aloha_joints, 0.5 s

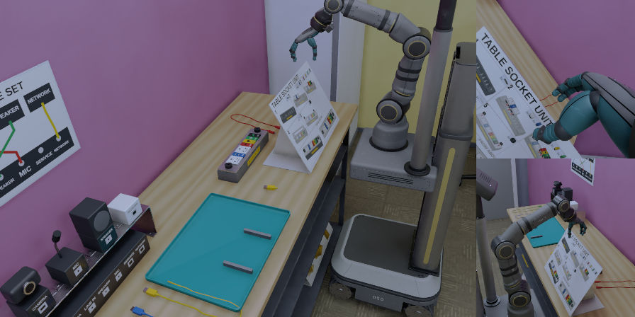R joints 11 -19 18 87 7 76 -2, 380 93 353, -3 -1 -100, 98 18 -3, 58, tips 13 4 104, 18 75 106, 3 75 106. Torso joints 444. Base. Camera -51 1486 900, 40 -73 -56, -90 -42 -10
[0.191, -0.326, 0.306, 1.522, 0.129, 1.320, -0.042, 0.72, 0.013, 0.004, 0.104, 0.018, 0.075, 0.106, 0.003, 0.075, 0.106, 0.444, 0.000, 0.000, 0.000]

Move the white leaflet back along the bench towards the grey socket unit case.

[0.167, -0.407, 0.245, 1.600, 0.193, 1.299, -0.135, 0.74, 0.013, 0.003, 0.104, 0.018, 0.075, 0.106, 0.003, 0.075, 0.106, 0.444, 0.000, 0.000, 0.000]
